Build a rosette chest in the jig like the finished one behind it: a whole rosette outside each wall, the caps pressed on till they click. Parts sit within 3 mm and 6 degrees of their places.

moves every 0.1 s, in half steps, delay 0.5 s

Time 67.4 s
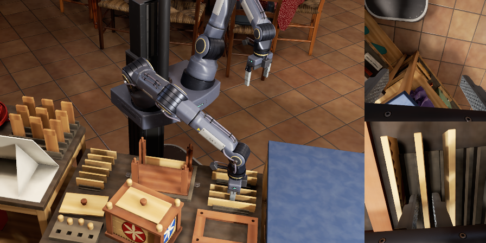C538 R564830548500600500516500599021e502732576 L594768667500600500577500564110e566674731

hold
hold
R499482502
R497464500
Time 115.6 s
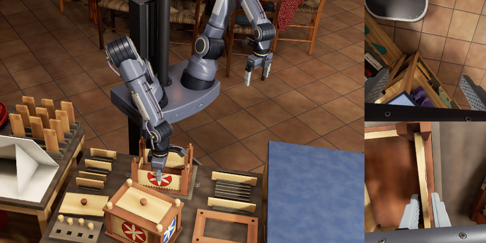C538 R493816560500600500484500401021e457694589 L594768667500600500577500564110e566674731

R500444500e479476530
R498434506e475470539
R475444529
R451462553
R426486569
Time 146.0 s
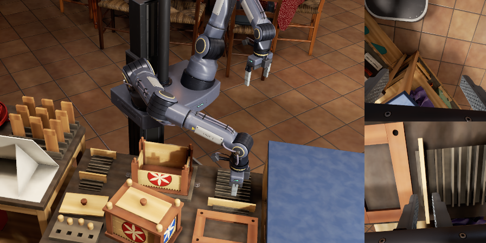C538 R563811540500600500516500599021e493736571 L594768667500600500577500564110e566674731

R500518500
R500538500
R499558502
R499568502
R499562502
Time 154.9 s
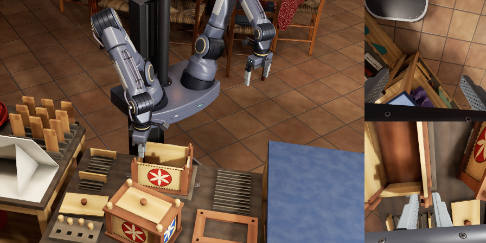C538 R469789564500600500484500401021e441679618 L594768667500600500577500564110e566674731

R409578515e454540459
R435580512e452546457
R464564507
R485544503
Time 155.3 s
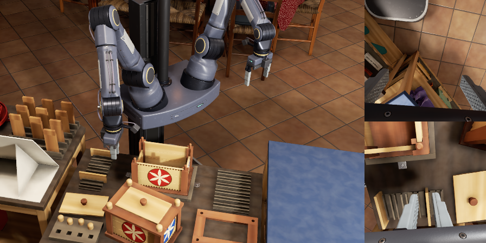C538 R443798568500600500484500401021e437680618 L594768667500600500577500564110e566674731

R497518500
R502504501
R502498501
hold
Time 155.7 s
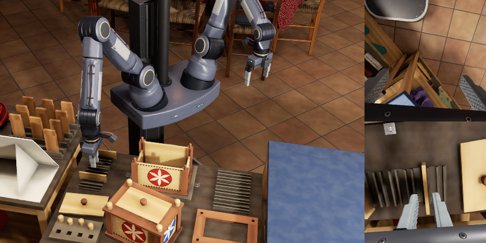C538 R426814571500600500484500401021e429689609 L594768667500600500577500564110e566674731

R500502503
R502516501
R502532501
R499542502
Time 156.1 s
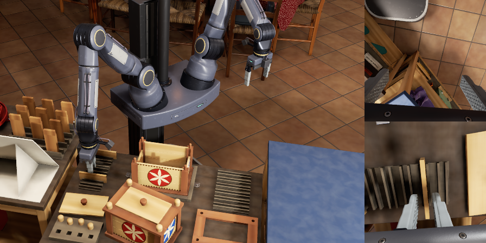C538 R425818571500600500484500401021e428690607 L594768667500600500577500564110e566674731

R499544502
R502534501
R502522501
R499508502
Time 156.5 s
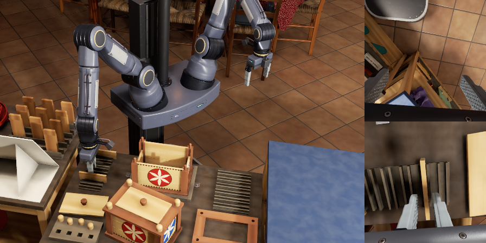C538 R425821571500600500484500401021e427693605 L594768667500600500577500564110e566674731

hold
hold
R500498503500500500479
hold
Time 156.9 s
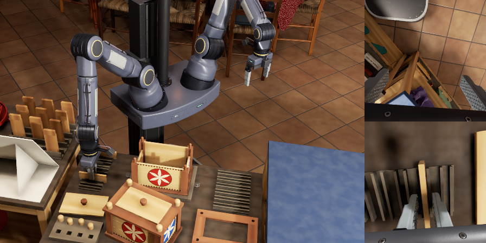C538 R425829571500600500484500401021e426698599 L594768666500600500577500564110e566674731

hold
hold
hold
hold
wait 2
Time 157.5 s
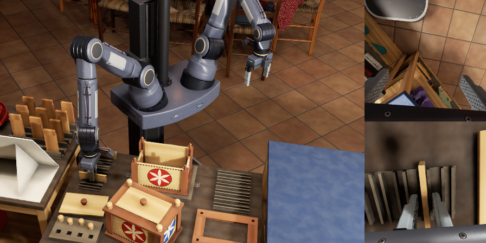C538 R425830571500600500484500401021e426698599 L594768667500600500577500564110e566674731

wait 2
R502484501
R502466501
R499446502
R505434504500494500500
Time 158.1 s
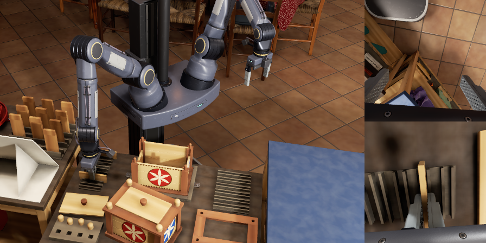C538 R425830571500600500484500401007e426698599 L594768667500600500577500564110e566674731

R537426508500464500500e521452552
R570426514500432500500
R583430517500418500500
R580436517500422500500
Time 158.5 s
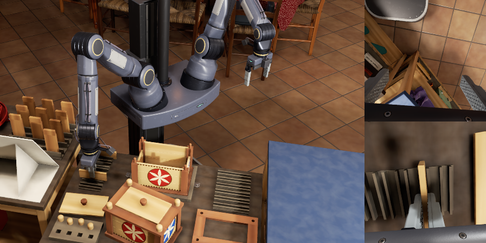C538 R425824571500600500484500401007e427694603 L594768666500600500577500564110e566674731

R579438516500422500500
R576442516501424498500
R579444516501424498500
R579446516501422498500
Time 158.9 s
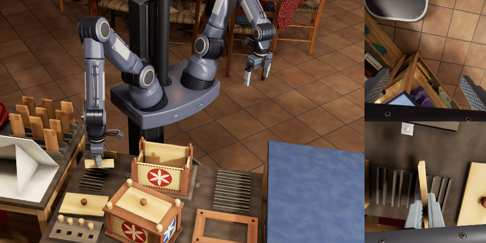C538 R437809573499600500523500403007e433683614 L594768667500600500577500564110e567674731

R575450515500426500500
R570458514501432498500
R559472513501442498500
R541488509501458498500
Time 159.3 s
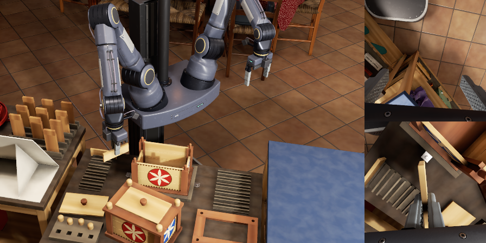C538 R454796576500600500572500431007e440677624 L594768667500600500577500564110e567674731

R522506504498478499500
R509516502498492499500
R502512501
R499504502
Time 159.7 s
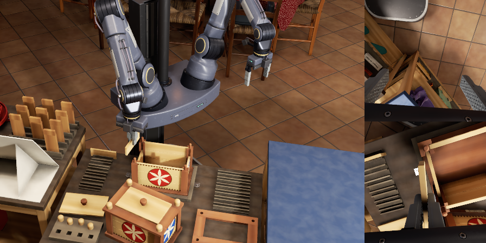C538 R468787579500600500597500474007e443674629 L594768667500600500577500564110e567674731

hold
hold
hold
hold
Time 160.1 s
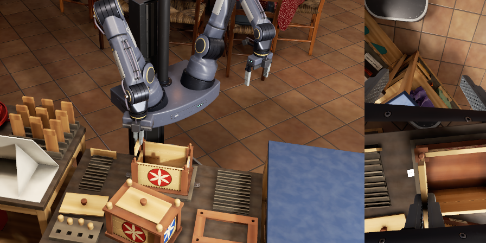C538 R471789580500600500599500484007e442675627 L594768667500600500577500564110e566674731

R497500500
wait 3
R500508500
R500518500
R499526502
R500526503
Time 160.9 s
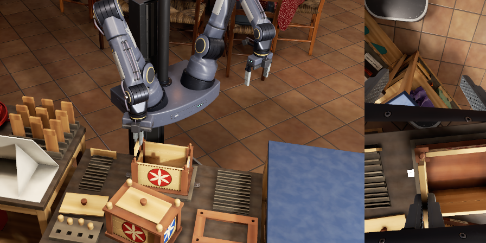C538 R471790580500600500599500484007e442675627 L594768667500600500577500564110e567674731

R500520503
R499512502
R499504502
hold
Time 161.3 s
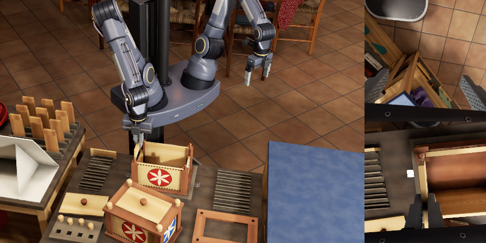C538 R471793579500600500599500484007e441676623 L594768667500600500577500564110e567674731

hold
hold
R499514502e490512484
R499528502
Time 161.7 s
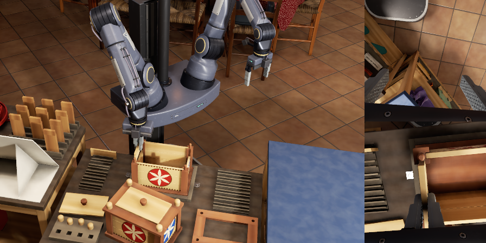C538 R471796580500600500599500484007e440678620 L594768667500600500577500564110e566674731

R499538502
R502536501
R500530503
R499518502
R499508502
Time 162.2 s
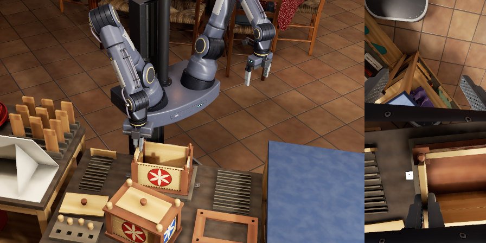C538 R471799580500600500599500484007e438680617 L594768667500600500577500564110e566674731

hold
hold
R499500502
hold
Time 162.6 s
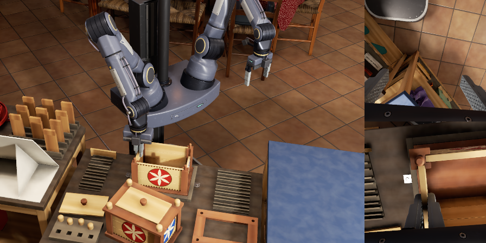C538 R471806580500600500599500484007e437683611 L594768667500600500577500564110e566674731

hold
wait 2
R500500500500500500514
hold
hold
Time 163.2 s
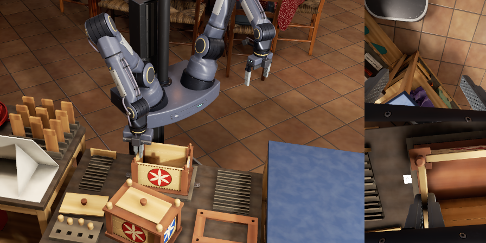C538 R471806580500600500599500484007e437684611 L594768667500600500577500564110e566674731

hold
R499498502
hold
hold
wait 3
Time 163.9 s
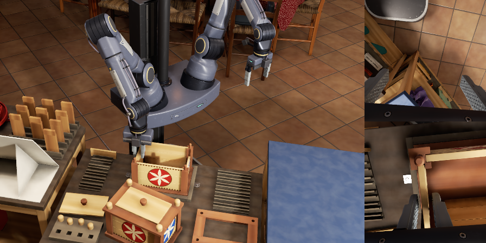C538 R471806579500600500599500484021e437684610 L594768667500600500577500564110e566674731

R500498503
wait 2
R500486503
R500470503
R499452502
R496446502500496500500
R482460514500480500500
R465484526500460500500
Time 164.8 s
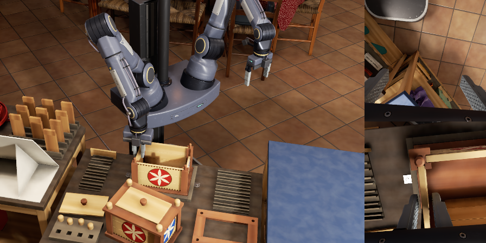C538 R471806580500600500599500484021e437683611 L594768667500600500577500564110e566674731

R446510537500442500500
R436526544500428500500
R430536547500422500500
R429542549500422500500
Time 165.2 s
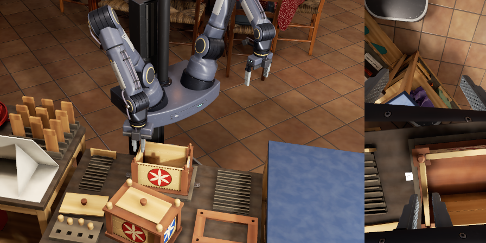C538 R471796580500600500599500486021e440677622 L594768667500600500577500564110e566674731

R431546550500422500500
R433544547499422502500
R431544545499422502500
R434544545502426501500
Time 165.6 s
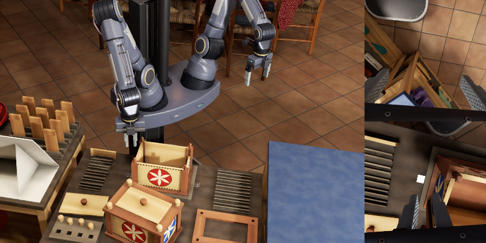C538 R459799588501600500595500530021e442675628 L594768667500600500577500564110e566674731

R438542543502430501500e454526484
R447534535499440502500e456524491
R462522526499458502500
R478512516500474500500
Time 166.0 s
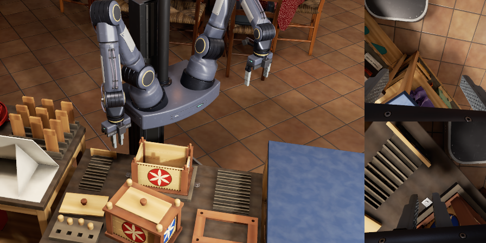C538 R447807596501600500570500571021e439676625 L594768667500600500577500564110e566674731

R489504507
hold
hold
hold
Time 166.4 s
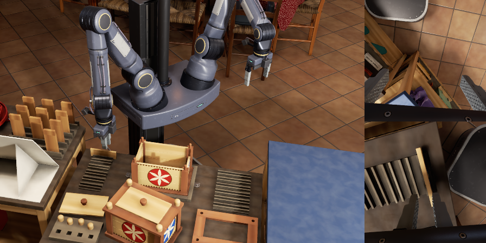C538 R433817605501600500524500597021e429682622 L594768667500600500577500564110e566674731

R499518502499500502500
R498534499
R500534497
R500526500
